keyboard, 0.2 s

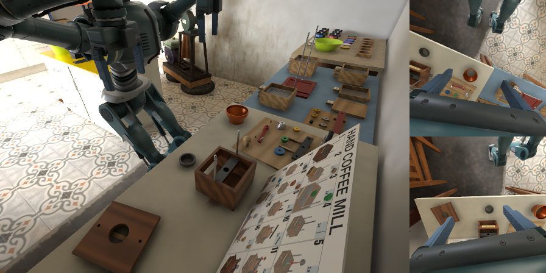R -206 204 515, 0 100 0, 40 0 91, 110. L 12 176 839, 0 100 0, 40 0 91, 110. Base. Camera 512, -1 62 79, 100 2 0

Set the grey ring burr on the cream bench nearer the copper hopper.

B 0 -17 1.2
